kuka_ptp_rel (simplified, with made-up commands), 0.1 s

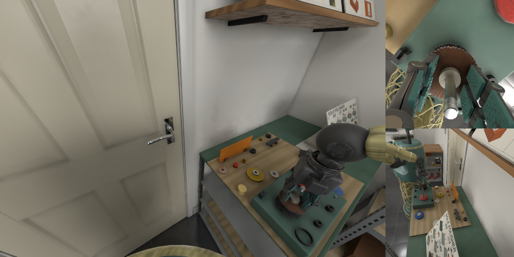R joints 147 37 46 134 -58 -61 72, 495 -115 145, 1 0 -100, -1 -100 0, 43. Torso joints 494. Camera 125 47 561, 70 45 -56, 54 -84 0

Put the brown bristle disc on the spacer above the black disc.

PTP_REL {A1 0.11, A2 0.04, A3 0.05, A4 -0.01, A5 0.13, A6 -0.10, A7 -0.06}
GRIP(44.3)
